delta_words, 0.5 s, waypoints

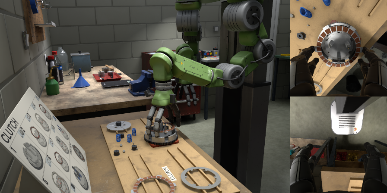R 197 374 1285, 0 100 0, 38 0 -93, 126, tips 18 -74 147, 18 74 147, -18 74 147, -18 -74 147. L 60 360 881, 0 100 -1, 68 0 73, 119, tips 18 68 147, 18 -68 147, -18 -64 148, -18 64 148. Base. Camera 430, -1 26 97, 100 4 0

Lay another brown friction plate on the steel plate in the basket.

R right 0 L left 1 down 24 away 1 close 15t500498501i500503501m500500500r500500500 B500500500
